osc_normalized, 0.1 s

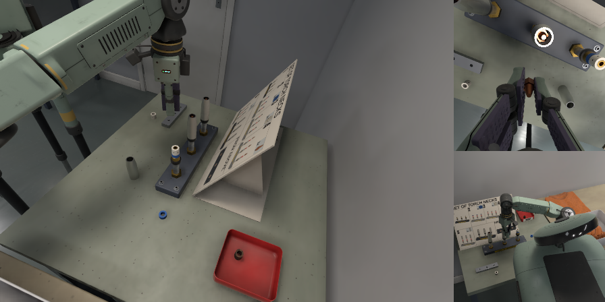R 576 177 176, -1 1 -100, 57 -82 -1, 10. Base. Camera 899 -192 526, -26 65 -71, 86 49 14

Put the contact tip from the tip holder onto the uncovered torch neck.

[0.085, -0.085, 0.049, -0.001, 0.000, 0.040, 1.00, 0.000, 0.000, 0.000]
